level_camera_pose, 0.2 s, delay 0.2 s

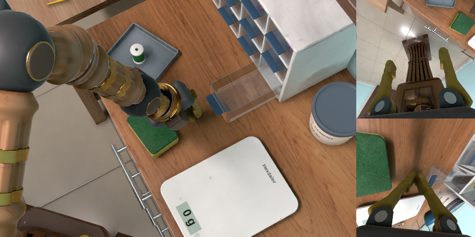R -32 958 374, 37 90 20, 80 -43 42, 0. L -333 744 415, 0 100 0, 96 0 -29, 100. Camera 999, -6 93 35, 100 6 0
R492739343537590520580457542000 L417686354500600500596500471100

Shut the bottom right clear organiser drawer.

R508740349540589521579455542000
